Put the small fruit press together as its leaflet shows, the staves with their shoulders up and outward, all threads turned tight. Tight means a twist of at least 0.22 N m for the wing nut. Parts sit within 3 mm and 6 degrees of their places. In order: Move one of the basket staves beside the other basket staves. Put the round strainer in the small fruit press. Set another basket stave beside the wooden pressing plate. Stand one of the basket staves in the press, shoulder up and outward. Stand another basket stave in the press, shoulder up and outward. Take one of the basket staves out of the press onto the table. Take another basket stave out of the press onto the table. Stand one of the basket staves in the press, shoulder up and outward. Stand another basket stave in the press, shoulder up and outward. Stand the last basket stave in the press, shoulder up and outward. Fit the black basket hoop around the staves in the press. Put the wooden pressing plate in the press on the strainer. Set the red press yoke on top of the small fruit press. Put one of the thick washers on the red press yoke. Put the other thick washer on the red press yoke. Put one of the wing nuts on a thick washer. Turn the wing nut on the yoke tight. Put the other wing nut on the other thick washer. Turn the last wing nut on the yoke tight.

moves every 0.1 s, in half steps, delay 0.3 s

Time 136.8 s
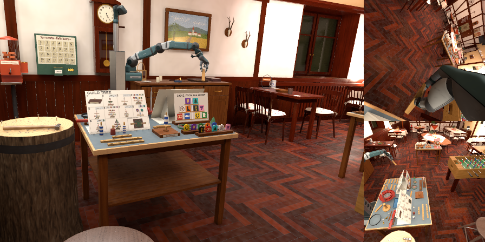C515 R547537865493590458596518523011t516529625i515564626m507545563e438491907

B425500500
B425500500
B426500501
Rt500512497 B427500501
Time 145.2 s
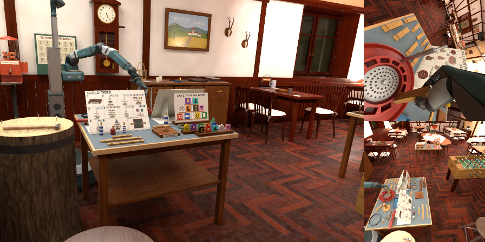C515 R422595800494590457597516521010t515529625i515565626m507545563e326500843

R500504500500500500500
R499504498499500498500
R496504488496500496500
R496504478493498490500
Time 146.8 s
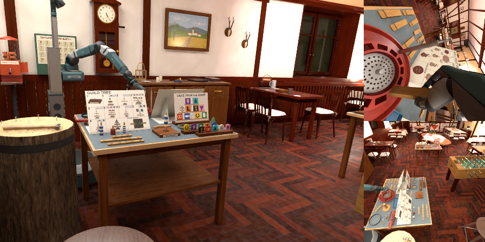C515 R420597794508585447598504522011t515529625i515565626m507545563e324497841

R500486500
R500472500501500502500
R506468499504500507500
R513472498506500513500
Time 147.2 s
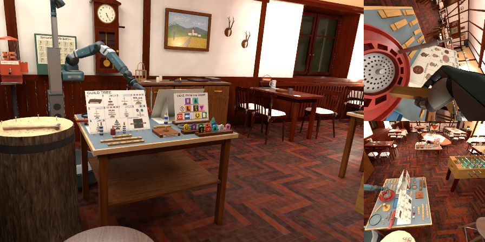C515 R420597794508585448598504522011t515529625i515565626m507545563e324496841

R513480498509502513500
R511484499508502512500
R507490501504500507500t502511497
R503494501502500504500
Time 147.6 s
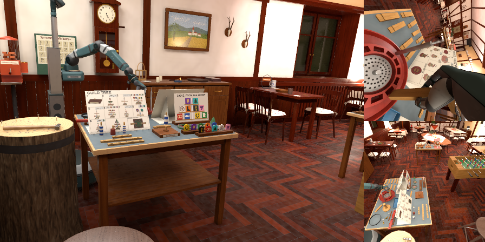C515 R422591794503587450597509522011t514529624i515565626m507545563e324497841

hold
R502498499
hold
hold
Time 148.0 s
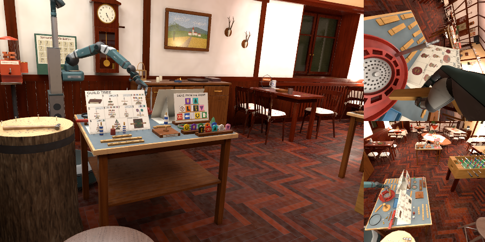C515 R423589794498588453597513521011t514529624i515565626m507545563e324498841

hold
R499514503
R498528505
R499534507501498502500
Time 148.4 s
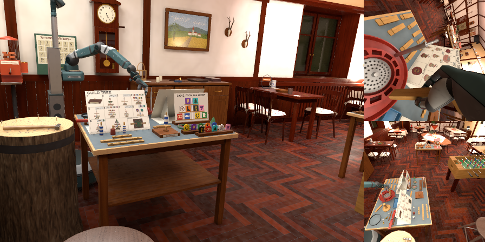C515 R423589794498588453597513521011t514529624i515565626m507545563e325498841

R499530507
R502524504
R502520499t502512497i502487496
Rt503514497i502485496
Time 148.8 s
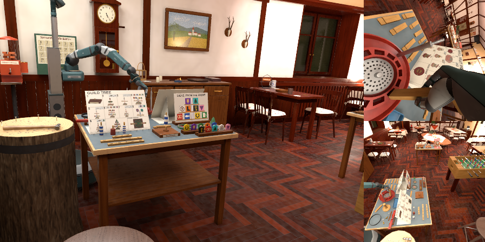C515 R423595795498588453597514522011t514529624i515565626m507545563e326501841

R499518498t503516496i502483495
R499518498t504519495i503482495
R501518497t504521494i503480494
R499518498t505523493i504479493
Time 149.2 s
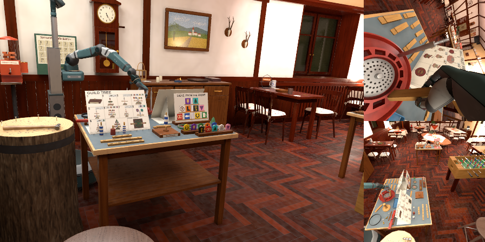C515 R424596795499588453597513522011t513529624i515564626m507545563e326503841

R497520499t505522493
R496522500
R496524500500500500500
R490524498497500495500
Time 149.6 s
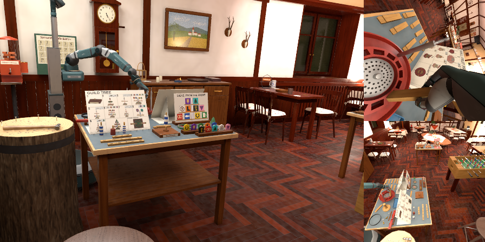C515 R425596795499588453597513522010t513529624i516564626m507545563e327504841

R484524499496500491500t503521493i502477491
R477528498494500487500
R474532497490500485500
R475534494492500488500
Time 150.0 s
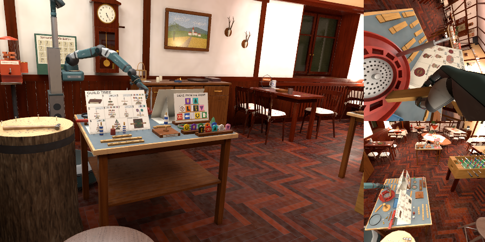C515 R425596795502587451597510522010t514530624i517565626m507546564e326502841

R480536492495500494500
R484538490497500499500
R486538489498500501500
R487540491
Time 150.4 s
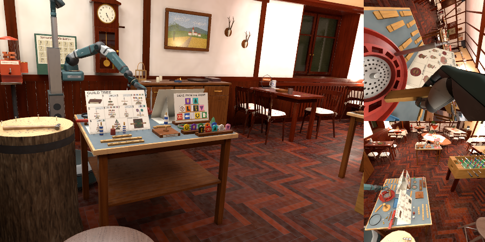C515 R422596796513584447598499522010t513530624i515565626m507546563e324497842

hold
hold
R488526488
R488516490
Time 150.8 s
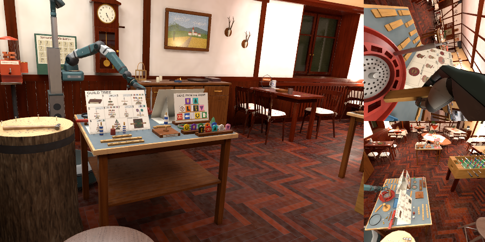C515 R422596796515583446598497521011t513530624i515565626m507546564e324497842

R493508495502498508500
R497500499503498510500
R501498502504500509500
R504496503504500507500
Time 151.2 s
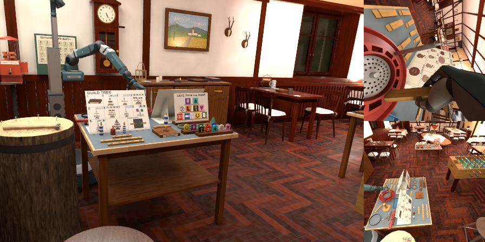C515 R421595795513583446598498521010t513530624i515565626m507546563e324496842

R504494504503500505500t503515496i503483495
hold
R501498502t502516496
hold
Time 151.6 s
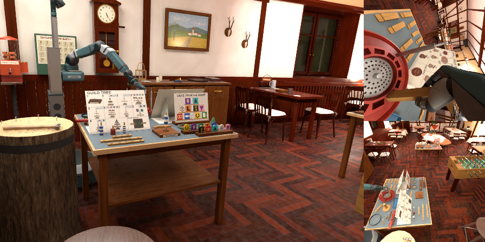C515 R422595796508586449598504521010t514529624i515564626m507545563e324496842

Rt501511497i502489497
R500500500t501512497i501489497
hold
hold
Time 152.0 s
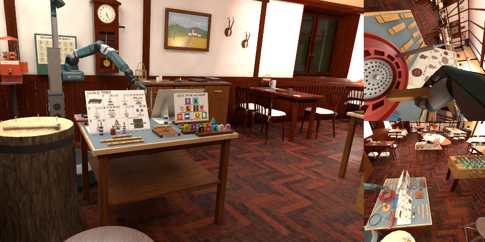C515 R422595797507586450598504522011t514529625i515564626m507545563e324496842

R497510499
R495522498
R495526498
R495524498t501514496i502487496
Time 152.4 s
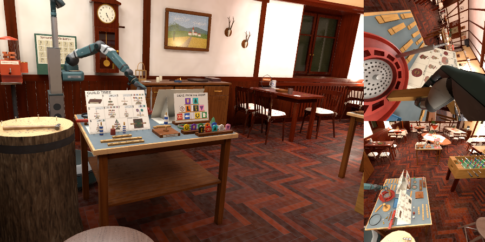C515 R422595797507586449598504522011t514529625i515564626m507545563e324496842

R500520496t501516495i503485495
R504516496t501517495i503484495
R504512498501500502500t501519494
R504512500t501522494i502485495
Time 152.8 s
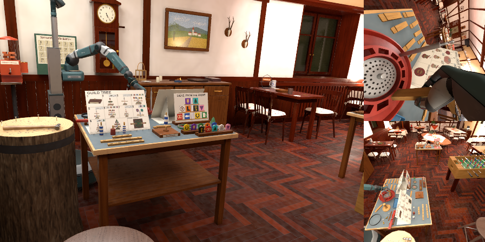C515 R421600796507586449598504521011t515528625i515564626m507545563e325499841

R507512501t501524493i502484495
R509512505t501526493
R509514505t502526492
R508516503t502527492
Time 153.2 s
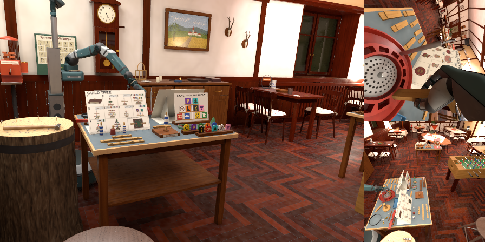C515 R421600796507586449598504521012t514525625i516560625m507545562e325500841

R508518503
R508520503t503527492i503484493
R504522500496498496500
R501524497493498490500
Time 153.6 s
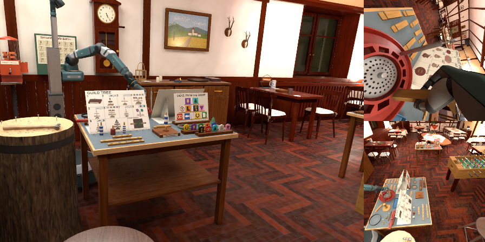C515 R421600796507586450598504521013t514524625i516559625m507545562e325501841

R496526497492500488500
R492526497494500487500
R493518499495500489500
R494516501496500491500t507525493
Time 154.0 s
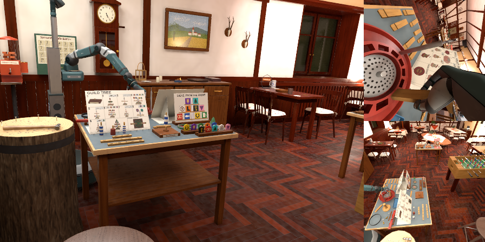C515 R421601795512584447598500522013t511524625i516559624m507545562e325500841

hold
R498516501499500498500
Rt508523494
hold
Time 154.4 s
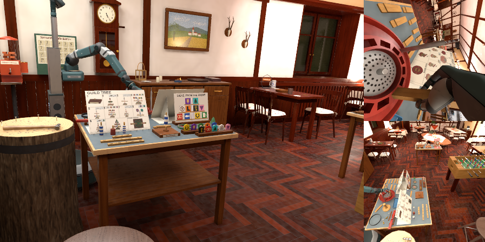C515 R420602794518580443597493522011t510527624i516561625m507545563e325499841

hold
R500502500
R500490500
R504482500503500505500
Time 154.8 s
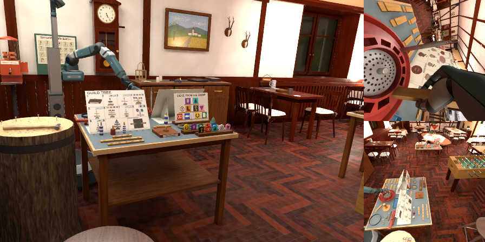C515 R420602794519580443597492522011t511527624i516562625m507545563e325499840

R507474501504500509500
R512470501507500514500
R512478501511500517500
R510484502510500515500t505520494i502482494
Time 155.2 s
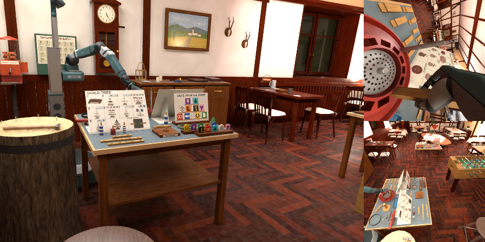C515 R420600794517581444597495522011t513527625i516562625m507545563e324497841

R506488504505500511500t505522494i503480493
R504492503504500507500t502516496i502485496
R503496501t501511498i502489497
R502498499
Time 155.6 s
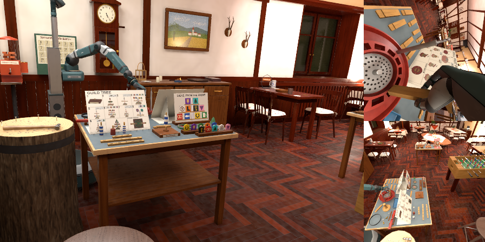C515 R422596794507585448597505522012t515527625i515562625m507545563e324497841

Ri502488496
hold
R500500500501500502500
hold
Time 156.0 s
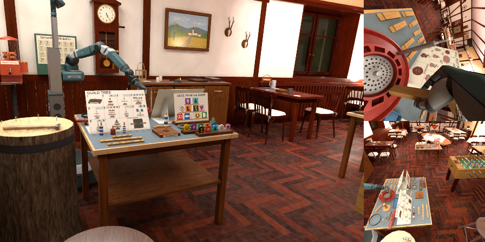C515 R422595794505586449597507522013t515526625i516562625m507545563e324498841

hold
R500508491500502500500
R503518483t500513497
R504524480500502500500
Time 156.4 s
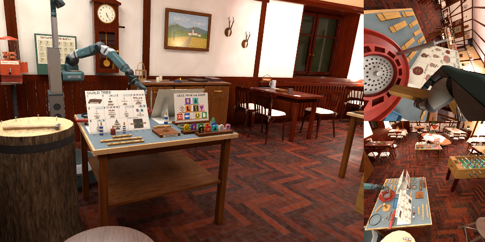C515 R422595794505586450597508522013t515525625i516561625m507545563e325498841

R503524483500502500500t501514497i502488496
R503524487500502500500t503515496i503486495
R505520491t503517496i503484495
Rt503519495i503482494
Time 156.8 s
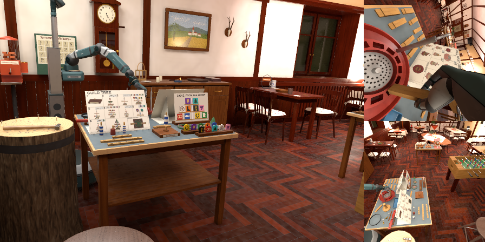C515 R423598791504586449598508520012t512526625i515561625m507545563e325503839

Rt503521495i502481493
R503500501t502515496i501486495
R506500499t502512497i501489496
hold
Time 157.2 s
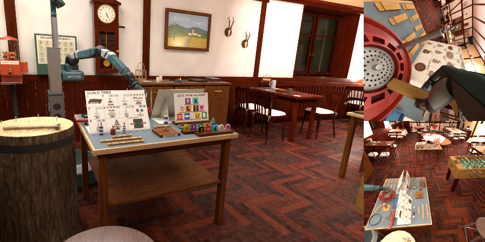C515 R424601789504586450598508520012t513526625i517561625m507545563e326506839

R504502498
R500504500i502489497
R498506501499500498500
R495504509496498496500
